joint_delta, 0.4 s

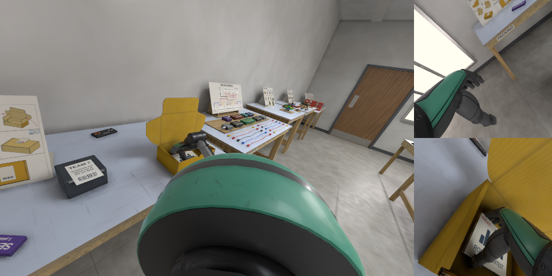R joints -14 39 59 93 41 -68 -12, 299 -729 795, -7 -17 -98, 84 -54 3, 96, tips 15 -13 123, 21 106 124, 4 104 125, -13 104 121, -28 99 105. L joints -18 34 70 123 89 -100 -41, 288 476 908, 8 -4 -100, -86 50 -8, 83, tips 14 2 124, 21 -96 125, 4 -96 125, -12 -96 121, -28 -97 106. Torso joints 187. Base. Head -78 23. Camera 109 -91 1264, 11 -90 -43, -96 -20 19

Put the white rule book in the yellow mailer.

R501502500497504497499500t499500500i500501500m500501500r500501500l500501499 Lt500500500i500500500m500500500r500500500l500500500
